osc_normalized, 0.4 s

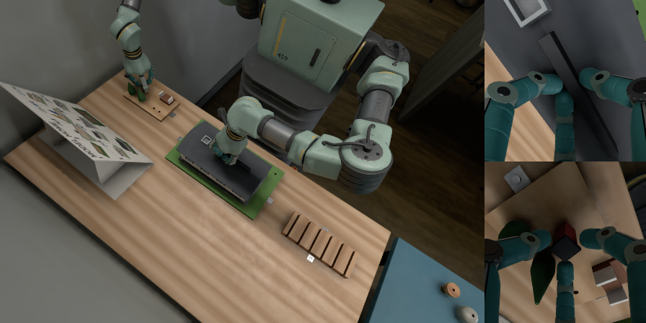R 310 -500 58, -1 0 -100, -48 87 1, 32, tips 0 -24 146, 21 12 146, -20 12 147. L 407 -41 136, 6 -17 -98, -100 2 -7, 14, tips 0 24 146, 10 -6 144, -9 -6 145. Base. Camera 732 151 859, -42 -16 -89, -55 82 11

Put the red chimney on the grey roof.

[0.000, -0.003, -0.021, 0.000, 0.000, 0.000, 0.74, 0.000, 0.035, 0.000, -0.033, -0.015, 0.001, 0.040, -0.025, -0.002, 0.002, 0.037, 0.151, 0.002, 0.001, 0.007, 0.50, 0.000, -0.007, 0.000, 0.033, -0.021, 0.006, -0.039, -0.021, 0.003, 0.000, 0.000, 0.000]
